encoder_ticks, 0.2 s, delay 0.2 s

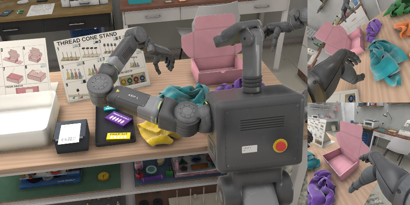R joints 127 59 -92 79 133 -62 1, 609 -243 175, -14 57 -81, 89 43 14, 96, tips 15 -12 123, 21 104 125, 4 107 125, -13 107 122, -28 102 103. L joints 129 64 -90 97 126 -73 -35, 521 244 133, 3 -7 -100, -33 94 -8, 39, tips 14 -20 124, 21 -74 126, 4 -74 126, -13 -74 122, -27 -77 109. Torso joints 104. Base. Camera -812 390 856, 83 -5 -56, -10 -99 -5
3492,2720,998,2949,3559,1341,2056,96,15,-12,123,21,104,125,4,107,125,-13,107,122,-28,102,103,3511,2778,1029,3152,3477,1213,1645,39,14,-20,124,21,-74,126,4,-74,126,-13,-74,122,-27,-77,109,104,0,0,2048

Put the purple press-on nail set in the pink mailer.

3491,2719,997,2947,3558,1341,2055,96,15,-12,123,21,106,125,4,107,125,-13,107,122,-29,104,102,3551,2972,1054,3251,3435,1129,1692,49,15,-14,124,21,-80,126,4,-80,126,-13,-81,122,-27,-81,109,103,0,0,2048
